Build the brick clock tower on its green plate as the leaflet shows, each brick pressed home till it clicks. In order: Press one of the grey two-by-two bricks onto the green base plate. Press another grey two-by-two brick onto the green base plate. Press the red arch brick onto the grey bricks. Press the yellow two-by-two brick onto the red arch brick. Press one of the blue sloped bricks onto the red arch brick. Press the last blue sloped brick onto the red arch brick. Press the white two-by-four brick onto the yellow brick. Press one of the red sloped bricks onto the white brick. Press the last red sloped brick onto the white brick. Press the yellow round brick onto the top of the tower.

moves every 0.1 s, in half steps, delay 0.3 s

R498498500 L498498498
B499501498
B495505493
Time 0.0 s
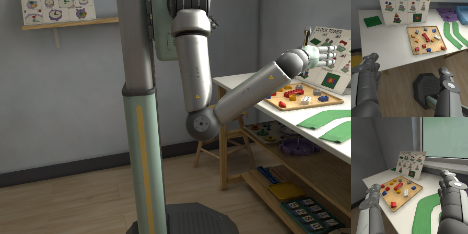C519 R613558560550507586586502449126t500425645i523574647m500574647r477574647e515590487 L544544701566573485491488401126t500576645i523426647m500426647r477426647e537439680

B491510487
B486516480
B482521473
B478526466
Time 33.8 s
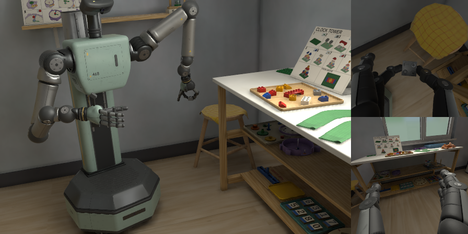C519 R437617605600507503503502400126t500425645i523574647m500574647r477574647e323651648 L513661797515587547595500470024t500521644i523420645m500479646r477420645e518524753

R498460500e500460500 L498460500e500462500
R498460502e500460500 L498460502e500460500
R498460502e500460500 L500458502e500460500
R498460500e502460500 L500460500e500462500
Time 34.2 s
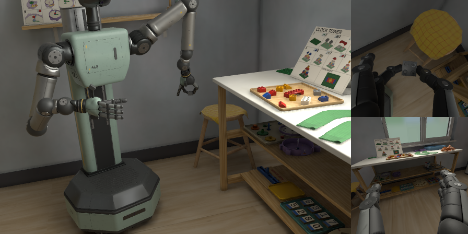C519 R437608605600507503503502400126t500425645i523574647m500574647r477574647e323642648 L513653797515587547595500470024t500521644i523420645m500479646r477420645e518515753

R498456500e502460498 L498456500e500458498
R498458500e500460500 L498458500e500460498
R498460502e500460500 L498460502e502462500
R498458502e500460500 L498458502e500460500
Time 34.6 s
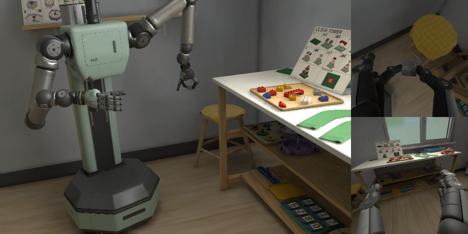C519 R437599605600507503503502400126t500425645i523574647m500574647r477574647e323634648 L513644797515587547595500470024t500521644i523420645m500479646r477420645e518507753

R498458502e500460500 L498458500e500460500
R498460500e500460500 L498458500e500460500
R498458500e500460500 L498456500e500458500
R498456500e500458500 L498456500e500458500
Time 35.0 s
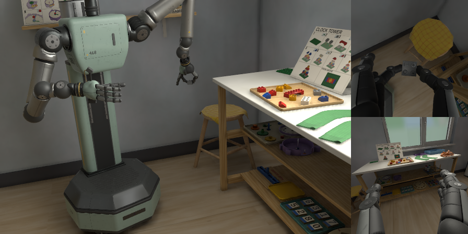C519 R437590605600507503503502400126t500425645i523574647m500574647r477574647e323625648 L513635797515587547595500470024t500521644i523420645m500479646r477420645e518498752

R496458500e500458500 L498460502e502462500
R498458502e500458500 L498458502e500460498
R498460502e500460500 L498458500e500460500
R498458500e502460500 L498456500e498458500
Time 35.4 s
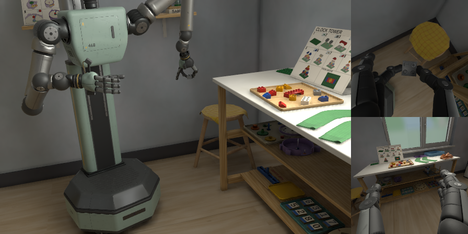C519 R437581605600507503503502400126t500425645i523574647m500574647r477574647e323616648 L513626797515587547595500470024t500521644i523420645m500479646r477420645e518489753

R498458500e502460500 L498458502e500460500
R498460502e500460500 L498460502e502462500
R498458502e500460500 L498458500t500469485i500500499m500547469r500500499e500460500
R496458500e500460500 L498458500e500460500
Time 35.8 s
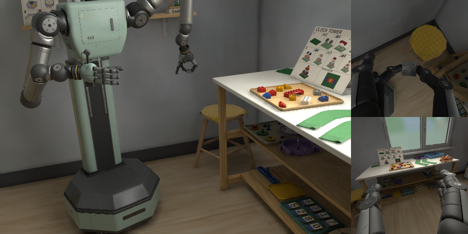C519 R437572605600507503503502400126t500425645i523574647m500574647r477574647e323607649 L513617797515587547595500470024t500521644i523420645m500479646r477420645e518480753

R496462500e500460502 L498462500e502464500
R498468502e499460506 L498468502i500502501r500502501e506470505
R498474502e499466506 L498472502e506474505
R498480502e500478502 L498480502e504482502
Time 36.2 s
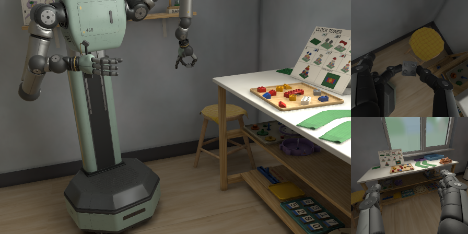C519 R437564605600507503503502400126t500425645i523574647m500574647r477574647e323598649 L513608797515587547595500470024t500522644i523421644m500480646r477421644e518471753

R498486500e502488500 L498486500e500488500
L498492500
hold
hold
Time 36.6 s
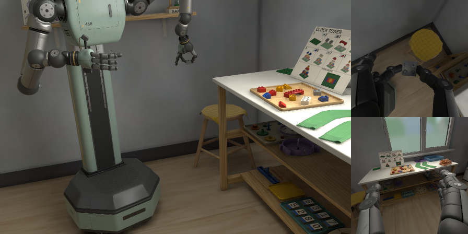C519 R437559605600507503503502400126t500425645i523574647m500574647r477574647e323591650 L513603797515587547595500470024t500522644i523422645m500480646r477422645e519465754

hold
B501502499
B503509497
B507520494
B511532491
